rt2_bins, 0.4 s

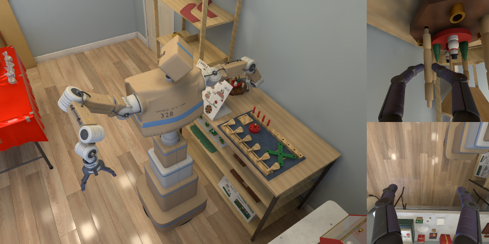R 288 -520 347, 0 0 -100, 0 100 0, 126, tips 0 -74 146, 0 74 147. L -200 805 129, -74 43 -52, -50 -87 0, 13, tips 0 15 146, 0 -14 146. Base. Camera 1035 -532 1417, -59 36 -72, 51 86 2

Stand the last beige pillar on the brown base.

0 128 128 128 128 128 128 0 128 128 128 128 128 128 128 128 126 128 128 128 254 128 128 128 128 128 128 128 128 128
